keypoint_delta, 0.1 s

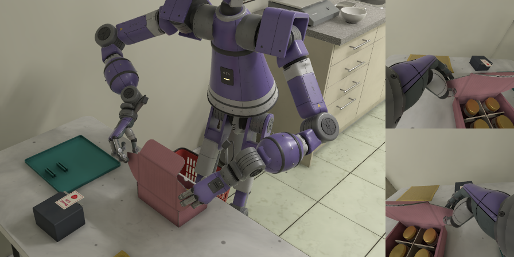R -199 897 1220, 40 74 -54, -78 -3 -62, 21, tips 15 28 124, 23 64 126, 6 64 125, -10 40 66. L -2 898 1024, -54 74 39, 61 3 79, 22, tips 15 -28 124, 23 -66 125, 6 -65 125, -10 -40 66. Base. Camera 1054, 1 54 84, 100 -2 0

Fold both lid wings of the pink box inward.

R500500500494500496505500504t500502500i500495500m500495500r500500500 L500500500497500495504500504t500498500i500503500m500504500r500501499 B500500500
